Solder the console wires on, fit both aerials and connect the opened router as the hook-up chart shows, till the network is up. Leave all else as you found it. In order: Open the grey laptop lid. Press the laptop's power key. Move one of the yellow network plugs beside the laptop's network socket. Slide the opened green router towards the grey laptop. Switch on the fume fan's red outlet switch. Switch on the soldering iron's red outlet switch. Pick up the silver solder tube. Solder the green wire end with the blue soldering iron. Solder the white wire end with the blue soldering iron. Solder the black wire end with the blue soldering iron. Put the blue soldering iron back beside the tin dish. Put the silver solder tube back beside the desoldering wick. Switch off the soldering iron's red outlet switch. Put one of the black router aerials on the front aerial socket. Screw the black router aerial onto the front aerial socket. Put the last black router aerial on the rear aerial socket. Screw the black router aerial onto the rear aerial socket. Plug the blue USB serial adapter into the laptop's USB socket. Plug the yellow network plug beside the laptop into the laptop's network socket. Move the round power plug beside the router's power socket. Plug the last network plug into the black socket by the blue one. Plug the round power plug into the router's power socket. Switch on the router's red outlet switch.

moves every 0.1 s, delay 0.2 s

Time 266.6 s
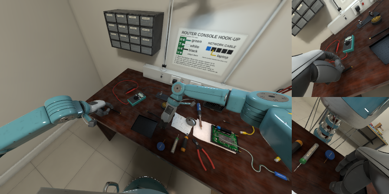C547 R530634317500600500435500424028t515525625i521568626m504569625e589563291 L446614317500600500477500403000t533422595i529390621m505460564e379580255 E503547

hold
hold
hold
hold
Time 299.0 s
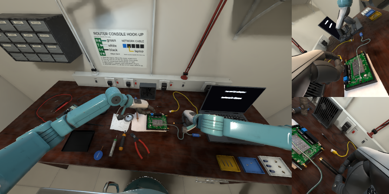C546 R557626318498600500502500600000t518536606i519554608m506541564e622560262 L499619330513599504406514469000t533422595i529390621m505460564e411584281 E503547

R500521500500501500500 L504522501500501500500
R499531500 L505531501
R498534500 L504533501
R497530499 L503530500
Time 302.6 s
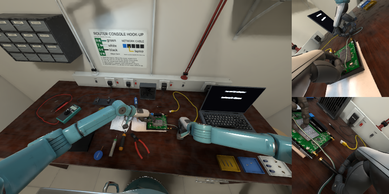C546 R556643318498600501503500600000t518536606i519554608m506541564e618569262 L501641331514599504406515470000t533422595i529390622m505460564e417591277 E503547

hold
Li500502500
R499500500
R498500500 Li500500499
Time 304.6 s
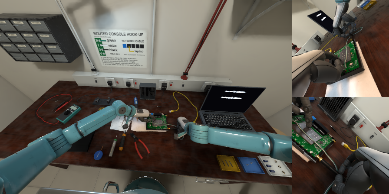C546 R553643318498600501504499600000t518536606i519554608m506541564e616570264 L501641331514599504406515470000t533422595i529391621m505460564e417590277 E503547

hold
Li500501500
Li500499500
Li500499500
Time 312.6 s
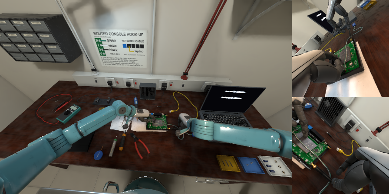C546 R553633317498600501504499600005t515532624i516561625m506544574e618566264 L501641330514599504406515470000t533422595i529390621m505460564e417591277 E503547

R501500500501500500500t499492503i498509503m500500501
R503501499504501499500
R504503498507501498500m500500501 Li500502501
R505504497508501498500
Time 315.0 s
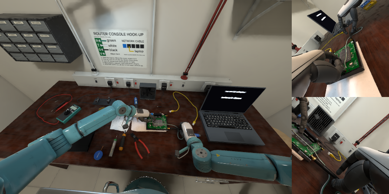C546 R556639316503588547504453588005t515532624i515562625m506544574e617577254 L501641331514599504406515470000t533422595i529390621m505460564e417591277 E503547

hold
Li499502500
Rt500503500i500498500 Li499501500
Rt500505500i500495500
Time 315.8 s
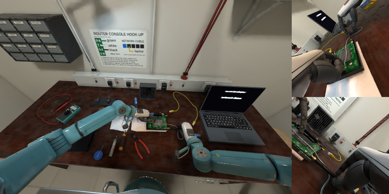C546 R556639316503588547504453588000t515536625i516557625m506544574e617577254 L501641331514599504406515470000t533422595i529390621m505460564e417591277 E503547

R500500500498500500500t501505498i501495498
R501500503485500501500t502514495i502487495m500500497e504492504
R502500506470500501500t502523491i503480490
R501499507463500502500t503523490i504479489m500500497
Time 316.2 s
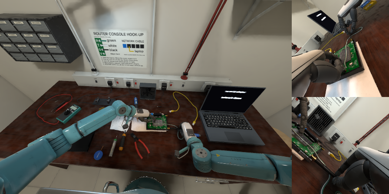C546 R556640316503590544504456590000t515537624i517555626m506544574e618576254 L501641331514599504406515470000t533422595i529390621m505460564e417591277 E503547

R500499507461500502500i503478489m500500497
R500501508460500502500t502522491m500500497e489484530
R501503508457501502500m500500497e480491533
R500504507455501503500m500500497 Li500503500
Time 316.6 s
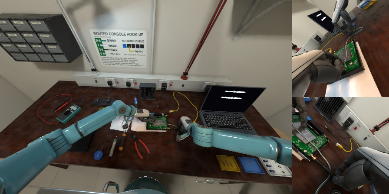C546 R556639317501600493505507600000t516539624i517554625m506544570e617568265 L501641331514599504406515470000t533422595i529390621m505460564e417590277 E503547

R500503506458500503500
R500503505462500503500m500500497
R499502502473500502500 Li499504501
Rm500500497 Li499502501
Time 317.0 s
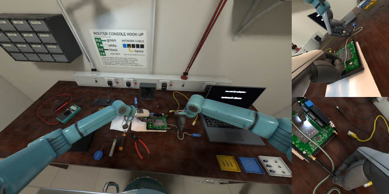C546 R556640318497578437504563578000t516539624i517554625m506544567e603567280 L501641330514599504406515470000t533422595i529390621m505460564e417591277 E503547

hold
hold
Rm500501499 Li500503502
hold
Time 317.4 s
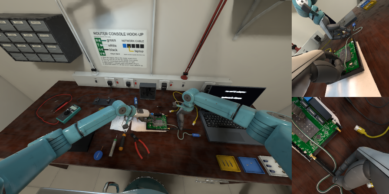C546 R556639318496566425503575566000t516540624i517554625m506544564e598567282 L501641330514599504406515470000t533422595i529390621m505460564e417590277 E503547

Rt501512495i502488495 Li499504502
R500499500t500501500i500499500m500499500
R501499499506500499500t500499500i500501500 Li499503501
R501498497520500498500t500498500i500501500
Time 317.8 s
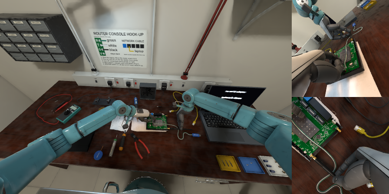C546 R556639318497566425503575566000t516539624i517555625m506545563e598567282 L501641330514599504406515470000t533422595i529391622m505460564e417590277 E503547

R501498494532500498500i500501499
R500498493539500499500t500498500i500502500 Li500503501
R499499492542499499500t499497500i499503500
R499499492541499498500t500497500i499503500
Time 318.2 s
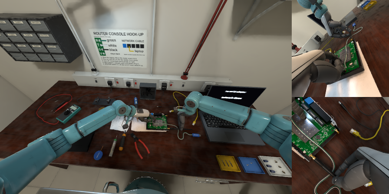C547 R556639318499587451505549587000t516537624i517557625m506544563e612566272 L501641330514599504406515470000t533422595i528391622m505460564e417590277 E503547

R498499492540500499500i500501500 Li500502501
R498500493539500499500t500498500i500501500m500500504e508520468
R499501494539500498500e501523471
R499502494536500498500i499501500m500498505e496524475
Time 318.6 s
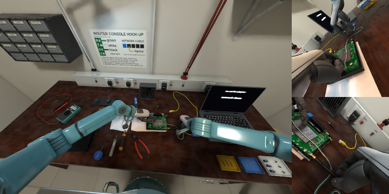C546 R556639317501600507505493600003t516534624i517560625m506544563e619572258 L501641331514599504406515470000t533422595i529390622m505460564e417590277 E503547

R499502495523499499500m500500506
R499502498509499500500 Li500502500
R500501501502500500500m500501504
hold
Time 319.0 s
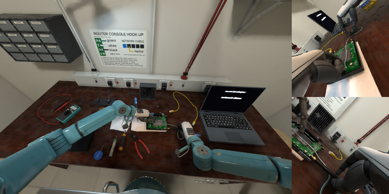C546 R556639316502589546504453588004t516533624i516561625m507543570e618579251 L501641331514599504406515470000t533422595i529390622m505460564e417591277 E503547

Rm500500502
Li500503501
hold
Rm500500501
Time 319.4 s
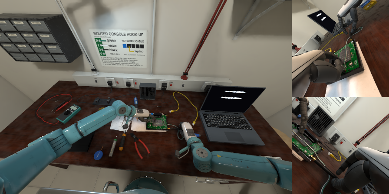C546 R556639316502588547504453588004t516533624i516561625m507543573e618579251 L501641331514599504406515470000t533422595i529390621m505460564e417591277 E503547

hold
hold
Li500503502
hold
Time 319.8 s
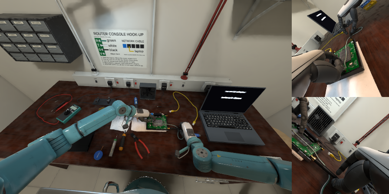C546 R556639316502588547504453588004t516533624i516561625m507543574e618579251 L501641331514599504406515470000t533422595i529390621m505460564e417591277 E503547

Rt499504500i500496500
R500501499
Rt500504500i501496500 Li500502501
Rt500504500i500495500
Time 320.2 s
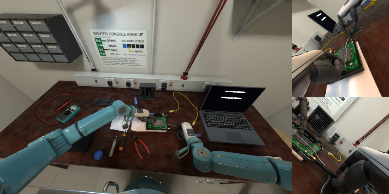C546 R556639316502588547504453588002t515534624i516559625m507543574e618579251 L501641331514599504406515470000t533422595i529390622m505460564e417591277 E503547

Rt500501500 Li500501500
Rt500502499i500498499 Li499503500
R501500502494501500500t501511496i502490496m500500498 Li499502500
R501500505480501501500t502520492i503483492m500500497
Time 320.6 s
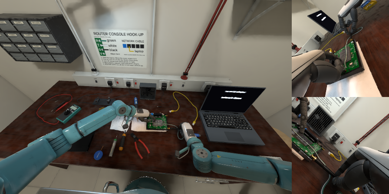C546 R556639316502588547504453588000t515536625i516556626m507543574e618579250 L501641331514599504406515470000t533422595i529390622m505460564e417591277 E503547

R501499507468500501500t502523491i504479490 Li500502501
R501499507462500502500i504479490m500500497e500474531
R500500507461500502500m500500497e494476534
R501501507459500502500m500500497e486487532
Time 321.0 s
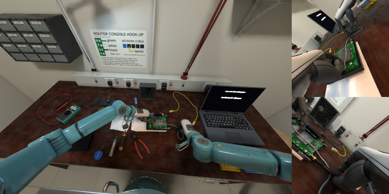C546 R556640317502599517505483598000t515538624i516555625m507543572e618572259 L501641331514599504406515470000t533422595i529390621m505460564e417591277 E503547

R501503508456500502500m500500497e477494534
R500504507456500503500e469496537
R499503506459501503500t502520491m500500497
R499502504464501503500 Li499503501
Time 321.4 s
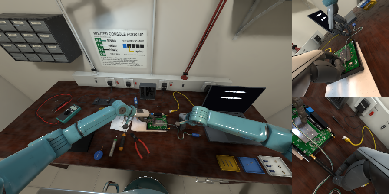C546 R556640318499591458505542591000t515539624i517555625m507544568e610568273 L501641331514599504406515470000t533422595i529389621m505460564e417591277 E503547

R499501502478500502500m500500497
Li499503501
hold
Rm500501498
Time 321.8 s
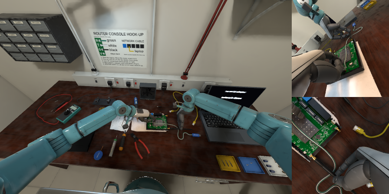C547 R556640318496566425504575566000t515540623i517555625m507544565e598569282 L501641330514599504406515470000t533422595i529390621m505460564e417591277 E503547

hold
Rt502518493i503481491m500501499
Rt501508498i501491497 Li500503501
Rt500499500i500501500m500499501
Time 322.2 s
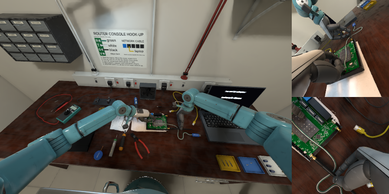C546 R556640318496566425504575566000t515540623i517555625m507545563e598569282 L501641330514599504406515470000t533422595i528390621m505460564e417590277 E503547

R500499498510500499500
R501498496525500498500t500499500i500501500
R501498494535500498500t500498500i500502500
R500498493540500498500t500498500
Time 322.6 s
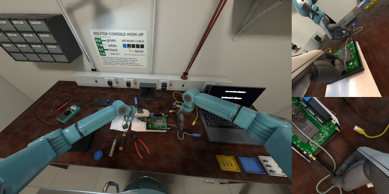C547 R556640318497573432505568573000t515538624i517557625m507544564e605568277 L501641330514599504406515470000t533422595i529390621m505460564e417590277 E503547

R499498492542499498500t500498499
R499499492541499499500t500499499i500501500 Li500503502
R499500493539500499500
R499501494538500498500e505520469
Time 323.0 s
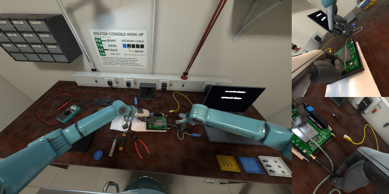C546 R556640317500599484505516599001t516535624i517558625m507544564e617570262 L501641330514599504406515470000t533422595i529390621m505460564e417591277 E503547

R499501494539500498500e500523472 Li499502501
R499502494533500498500
R499502496519500499500t500501500 Li499501500
Rm500500501
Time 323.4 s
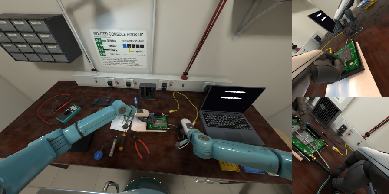C546 R556639316502593537505463593002t515534623i517559625m507544564e618579251 L501641331514599504406515470000t533422595i529390622m505460564e417591277 E503547

Rt500500501i499501500m500500502 Li500501500
Li500503501
Rm500500502
hold
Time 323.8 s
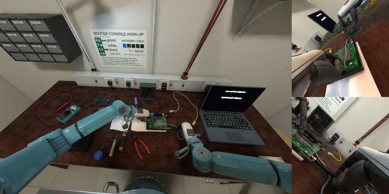C546 R556639316503588547505453588002t515534624i516559625m507544565e617580249 L501641330514599504406515470000t533422595i529389621m505460564e417590277 E503547

hold
hold
Li499504501
hold
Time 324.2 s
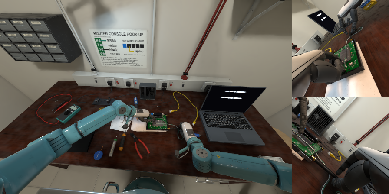C546 R556639316503588547505453588002t515534624i516560625m507544566e617580249 L501641330514599504406515470000t533422595i529390621m505460564e417590277 E503547

hold
hold
hold
Rt500502500i500497500m499500508
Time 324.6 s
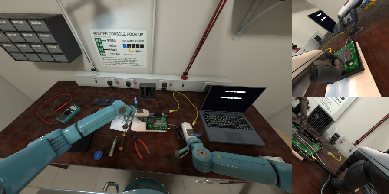C546 R556639316503588547505453588002t515534624i516560625m507544566e617580249 L501641330514599504406515470000t533422595i529390621m505460564e417590277 E503547

R501500500500499500500t500504500i500495500
hold
Rt500504500i501495500 Li499503501
Rt500503499i501495499
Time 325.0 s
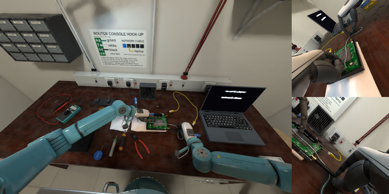C546 R556639316503588547504453588000t515536624i516557626m506543573e618580249 L501641330514599504406515470000t533422595i529390621m505460564e417590277 E503547

R500500500498500500500t501512496i502487495m500500498
R501500503485501501500t502521491i504480490m500500497
R502499506470501501500t502523490i504479489
R501499508463500502500t502523490i504478490m500500497e501475530 Li500503501
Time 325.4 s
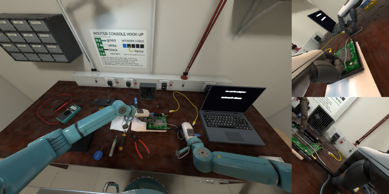C546 R556639316503590544504456590000t516537624i516555625m506544573e618579250 L501641330514599504406515470000t533422595i528390621m505460564e417590277 E503547

R500500507461500502500t502522491m500500497e496475534
R501500507460500502500e488484533
R501502508457500502500m501500497e480492534
R500503508456500502500
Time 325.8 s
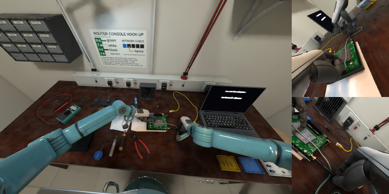C546 R556640317501600493506507600000t516538624i517555625m506544570e616570263 L501641330514599504406515470000t533422595i529390621m505460564e417590277 E503547

R500502507458500503500m500500497 Li499503502
R500502505461500503500
R499501503473500502500m500500497
Li499503501
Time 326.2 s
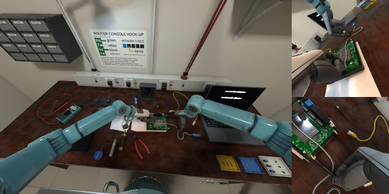C546 R556640318497578437504563578000t516538624i517555626m506544567e602569279 L501641330514599504406515470000t533422595i529390621m505460564e417590277 E503547

R500500500498500500500 Li499502501
Rm500501498
hold
Li499501500
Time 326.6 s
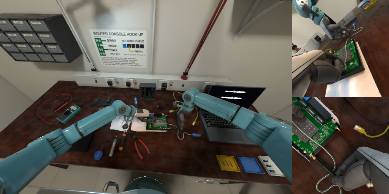C546 R556639318497566425503576565000t516539624i517555626m507544564e598570281 L501641330514599504406515470000t533422595i529390622m505460564e417590277 E503547

hold
Rt502517493i503481492
Rt501507498i501493498 Li499502500
R500499499502500500500t500499500i501500500 Li499503501
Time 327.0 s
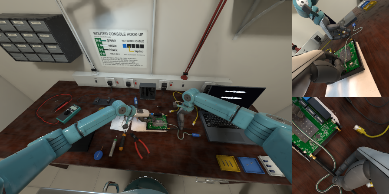C546 R556640318497566425503575566000t516539624i517555626m507545563e598570281 L501641330514599504406515470000t533422595i529390621m505460564e417591277 E503547

R500499498514500499500i501501500
R501498496527500498500t500498500i500501500
R501498493536500498500t500498500i500502500
R500498493540500498500t500496500i500504500
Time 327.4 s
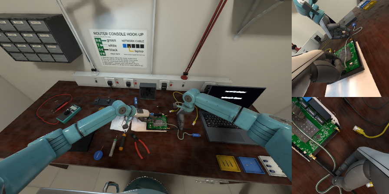C547 R556640318498575434504566575000t516537624i517557626m507545563e605569276 L501641330514599504406515470000t533422595i529390621m505460564e417590277 E503547

R499498492542499499500i500504499
R498499492541499499500 Li500503501
R498500493539500499500m500500502
R499501494538500498500i499501500m500499505e504520469
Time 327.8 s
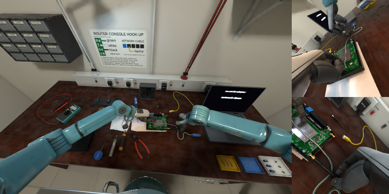C546 R557640317500599487505513599004t516533624i517560625m507545563e617572260 L501641330514599504406515470000t533422595i529390621m505460564e417591277 E503547

R500502494538500498500m500499504e499522471
R499502494530499499500t499500500m500499507e496519478
R498502496516499499500m500500504
Rm500501504 Li499502501
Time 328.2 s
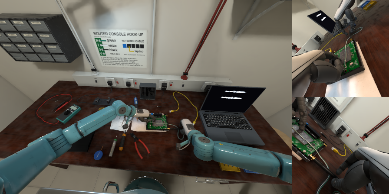C546 R556639316502592539505460592005t516533624i516561625m507544567e618580248 L501641330514599504406515470000t533422595i529391621m505460564e417591277 E503547

Rm500500502
Rm500500502
Rm500500502
Rm500500502
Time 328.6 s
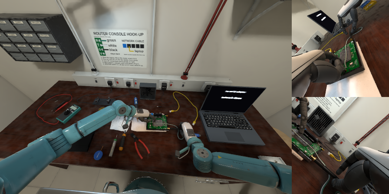C546 R556639316502588547504453588005t515533624i516561625m507544572e618581248 L501641330514599504406515470000t533422595i529390621m505460564e417590277 E503547

hold
hold
Li499502500
hold
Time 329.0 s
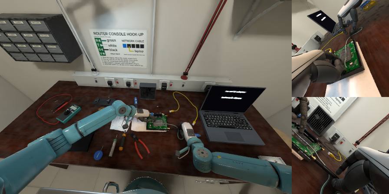C546 R556639316503588547504453588004t515533624i516561625m507544574e618581248 L501641330514599504406515470000t533422595i529390621m505460564e417591277 E503547

hold
Rt500499501 Li499503501
hold
Rt500502500i500498500 Li499504502
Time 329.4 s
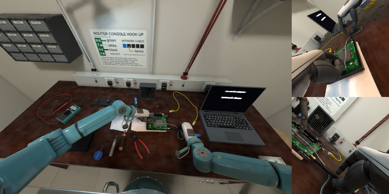C546 R556639316503588547504453588004t515533624i516561625m507544574e618581248 L501641330514599504406515470000t533422595i529390621m505460564e417590277 E503547

Rt500505500i500496500
R500501500t500505500
Rt500505500i500496500 Li500503501
Rt500499500i500496500
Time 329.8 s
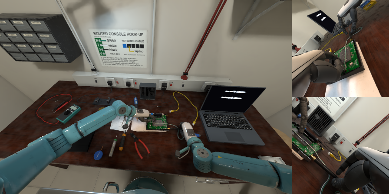C546 R556639316503588547504453588001t515535625i516559625m507544574e618581248 L501641330514599504406515470000t533422595i528391621m505460564e417591277 E503547

R500500500i500496500 Li500502501
R500500501496500500500t501507498i501496499
R501500504483501501500t502518494i502489495m500500498
R501499507470501502500t503525490i504481491m500500497
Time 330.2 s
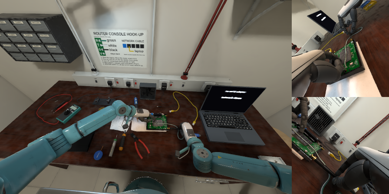C546 R556639316503588547504453588000t515535625i516556626m507544574e618581248 L501641330514599504406515470000t533422595i529390621m505460564e417590277 E503547

R500499507463500502500t503524490i504479490e501476531
R500500507461500502500m500500497
R501501508460500502500m500500497e487486534
R501502508457500502500t502522491m500500497e478494535
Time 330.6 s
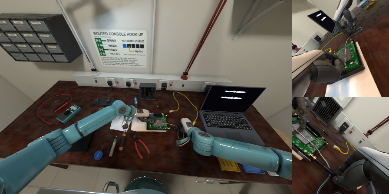C546 R556640317501600506505494600000t515540624i516556625m507544571e618572259 L501641330514599504406515470000t533422595i529390622m505460564e417590277 E503547

R500503507455500503500m500500497
R500503506458500503500
R499503505462500502500m500500497
R499502503475500501500
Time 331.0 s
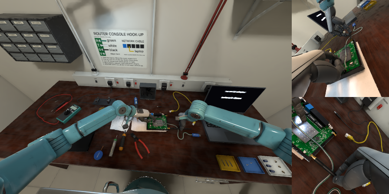C546 R556640318498585447505553585000t515540624i516555625m507544567e606571275 L501641331514599504406515470000t533422595i529390621m505460564e417591277 E503547

R499500501490500501500m500500497
Li499503501
hold
Rm500501498 Li499502500
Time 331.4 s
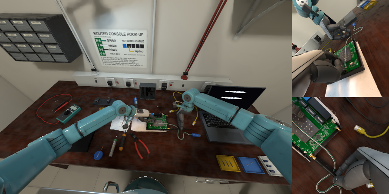C547 R556639318497566425503575566000t515540624i516555625m507544565e598571280 L501641330514599504406515470000t533422595i529390622m505460564e417590277 E503547

hold
hold
R500500500t502517493i503483493 Li499503501
R500499499502500500500t501507498i501493498
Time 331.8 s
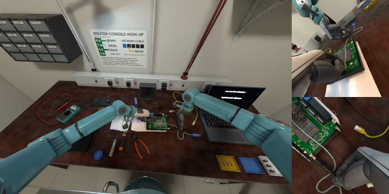C546 R556640318497566425503575566000t515540624i516555625m507545562e598571281 L501641330514599504406515470000t533422595i529390621m505460564e417591277 E503547

R501499498515500499500t500499500i500501500m500500501 Li499504502
R501498496528500498500t500499500i500501500
R501498493537500498500t500498500i500501500
R500498492542500498500t500498500i500502500 Li499503501
